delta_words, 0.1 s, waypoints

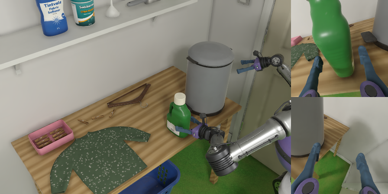R 580 985 1553, -80 46 39, 44 0 90, 100. L 202 1085 1152, -63 26 73, 76 0 65, 100. Camera 1171, 0 62 79, 100 1 0

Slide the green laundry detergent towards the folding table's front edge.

R right 0 tipaway 1 tipleft 1 L right 38 up 29 near 43 tipaway 0
